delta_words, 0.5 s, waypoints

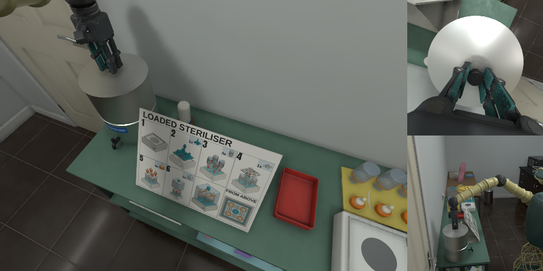R -296 401 547, 0 100 -1, -94 1 34, 29. Camera 715, 0 83 56, 100 0 0

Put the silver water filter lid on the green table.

R right 1 up 29 tipaway 0 close 10
